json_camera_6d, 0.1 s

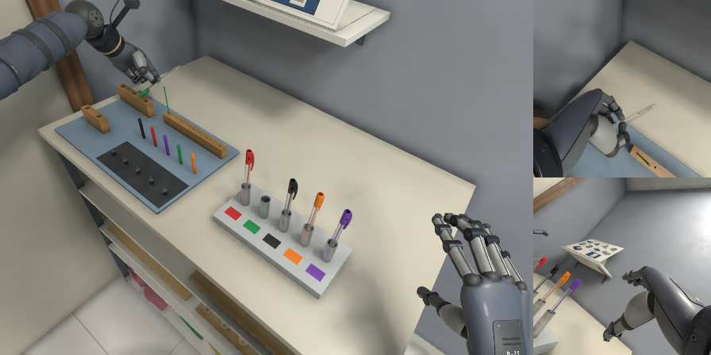R 228 112 434, -10 -37 92, 4 -93 -37, 96, tips 15 -12 123, 21 106 124, 4 106 125, -13 107 122, -28 104 102. L -284 -248 847, 56 69 46, 22 41 -88, 0, tips 18 -36 106, 19 -54 108, 7 -44 64, -10 -42 58, -22 -41 52. Base. Camera 553, 8 -68 -72
{"right": {"position": [0.228, 0.112, 0.434], "rotation": [-0.994, 0.002, -0.107, 0.038, -0.928, -0.369], "gripper": 0.096, "thumb": [0.015, -0.012, 0.123], "index": [0.021, 0.106, 0.124], "middle": [0.004, 0.106, 0.125], "ring": [-0.013, 0.107, 0.122], "little": [-0.028, 0.104, 0.102]}, "left": {"position": [-0.284, -0.248, 0.847], "rotation": [0.800, -0.596, -0.074, 0.223, 0.409, -0.885], "gripper": 0.000, "thumb": [0.018, -0.036, 0.106], "index": [0.019, -0.054, 0.108], "middle": [0.007, -0.044, 0.064], "ring": [-0.010, -0.042, 0.058], "little": [-0.022, -0.041, 0.052]}, "base": [0.000, 0.000, 0.000]}

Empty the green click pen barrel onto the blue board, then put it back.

{"right": {"position": [0.228, 0.112, 0.433], "rotation": [-0.994, 0.001, -0.106, 0.038, -0.928, -0.369], "gripper": 0.096, "thumb": [0.015, -0.012, 0.123], "index": [0.021, 0.106, 0.124], "middle": [0.004, 0.106, 0.125], "ring": [-0.013, 0.107, 0.122], "little": [-0.028, 0.104, 0.102]}, "left": {"position": [-0.295, -0.256, 0.831], "rotation": [0.584, -0.731, -0.353, 0.146, 0.522, -0.840], "gripper": 0.001, "thumb": [0.018, -0.039, 0.104], "index": [0.020, -0.050, 0.106], "middle": [0.007, -0.044, 0.065], "ring": [-0.011, -0.041, 0.058], "little": [-0.021, -0.041, 0.053]}, "base": [0.000, 0.000, 0.000]}
